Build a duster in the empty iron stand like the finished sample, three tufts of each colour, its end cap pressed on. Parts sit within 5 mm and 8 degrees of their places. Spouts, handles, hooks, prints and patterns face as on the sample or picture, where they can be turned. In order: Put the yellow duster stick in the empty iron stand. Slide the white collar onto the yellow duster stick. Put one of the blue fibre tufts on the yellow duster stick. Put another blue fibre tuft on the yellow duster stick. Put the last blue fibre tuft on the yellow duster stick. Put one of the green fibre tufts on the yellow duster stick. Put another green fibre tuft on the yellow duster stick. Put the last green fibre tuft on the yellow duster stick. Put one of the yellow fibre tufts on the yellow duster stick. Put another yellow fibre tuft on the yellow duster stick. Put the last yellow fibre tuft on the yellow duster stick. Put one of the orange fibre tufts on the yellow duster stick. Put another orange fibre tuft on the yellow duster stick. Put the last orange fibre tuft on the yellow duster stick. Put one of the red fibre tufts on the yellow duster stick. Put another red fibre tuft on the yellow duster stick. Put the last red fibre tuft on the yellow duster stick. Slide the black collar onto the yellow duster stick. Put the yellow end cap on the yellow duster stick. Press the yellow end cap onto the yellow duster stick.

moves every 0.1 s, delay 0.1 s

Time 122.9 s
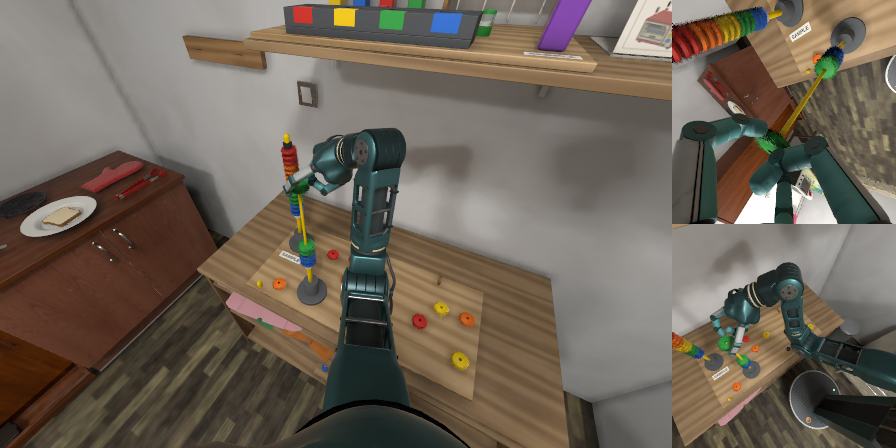C544 R483587370440578520501525403048t500471641i481489599m460523653e515607316 E523545

R500519499499505500500
R500532498500510500500
R500542497500513500500
R499550496499515500500
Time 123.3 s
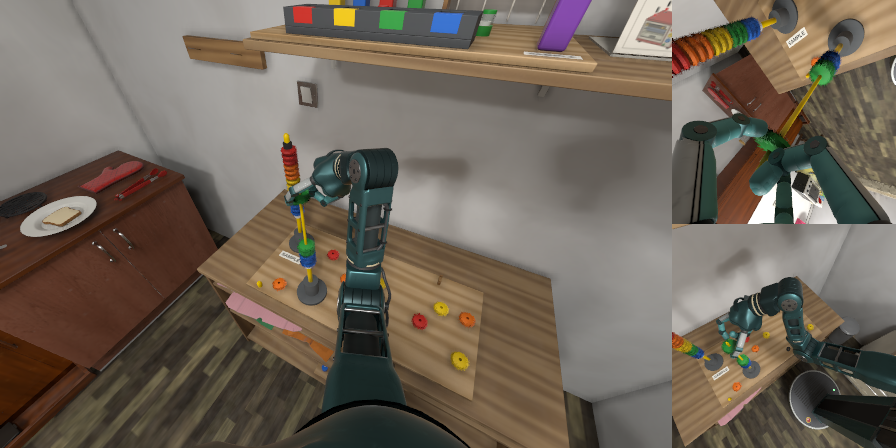C544 R483597370442578525491524403048t500471641i481489599m460523653e513614312 E523545

R498553496499517500500
R499555496500517501500
R499555497500517501500
R499549497499515500500
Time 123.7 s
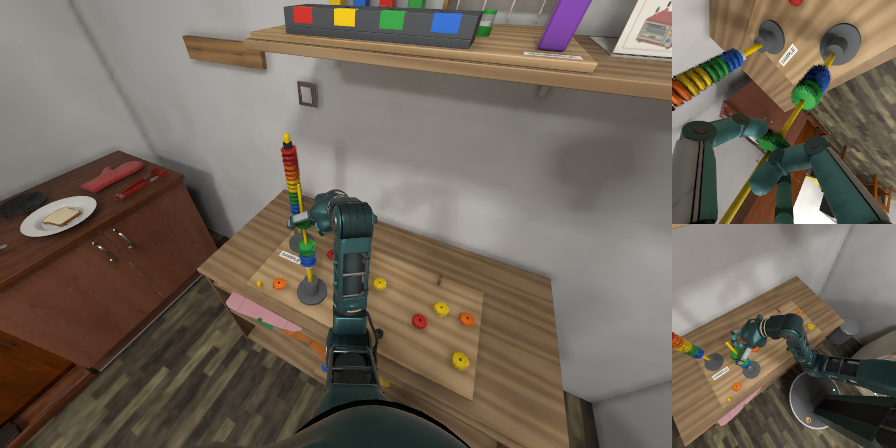C544 R483619369449577537468523408048t500471641i481489599m460523653e507631296 E523545

R498540498499513500500
R499529498500509500500
R499519499500506500500
R500509500
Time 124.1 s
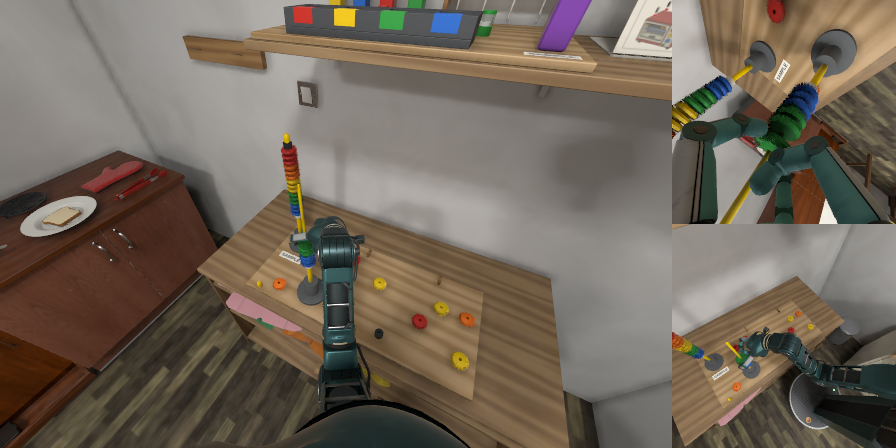C544 R483634368455578545453523415048t500471641i481489599m460523653e503640282 E523545

R500503500
hold
hold
Rt500490502m492505500
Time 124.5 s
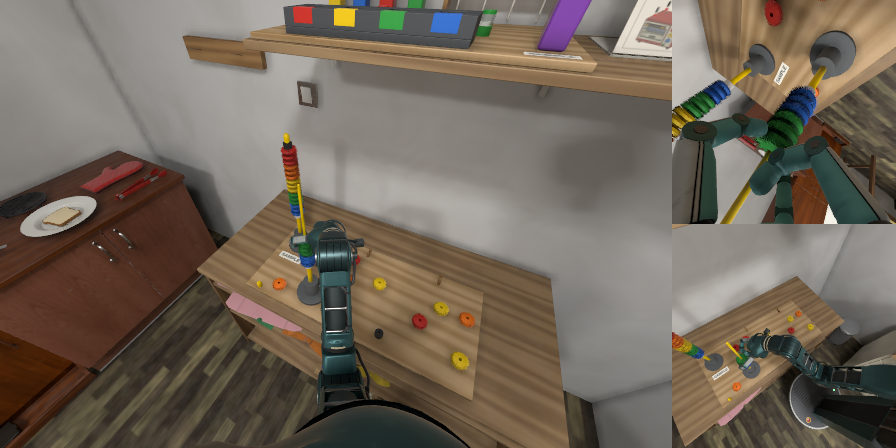C544 R483636368456578545452522415048t500471641i481489599m460523653e503641280 E523545

Rt500486505
Rt500486505m491505500
Rt500488503m493504499
Rt500495501m497502499
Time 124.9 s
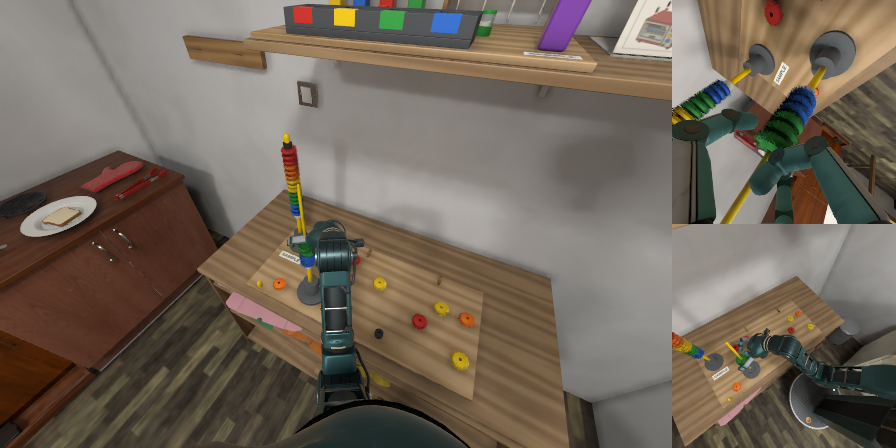C544 R483636368456578545452522415063t500457646i481489599m452527653e503641280 E523545

Rt500499500m500500499
Rt500502500m501499500
Rt500502499
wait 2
R505500493t500501499
R510502485500501500500
